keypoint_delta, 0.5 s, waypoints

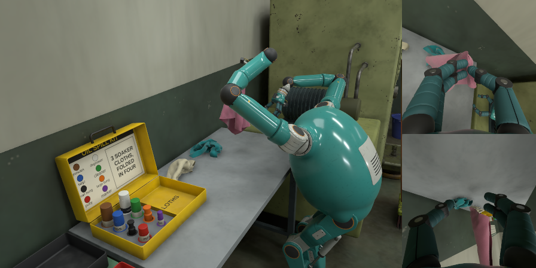R 377 622 1827, -56 76 -32, 47 -3 -88, 55, tips 0 -37 145, 12 36 146, -12 36 147. L 182 350 1634, -51 57 64, 37 -53 76, 0, tips 0 6 141, 12 -10 145, -12 -10 145. Base. Camera 1643, -2 37 93, 100 6 0

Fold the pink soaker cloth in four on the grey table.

R477500466484485509481486497t500500500m500500500 L485501501480495487483496486t500478487i500520489m500522489
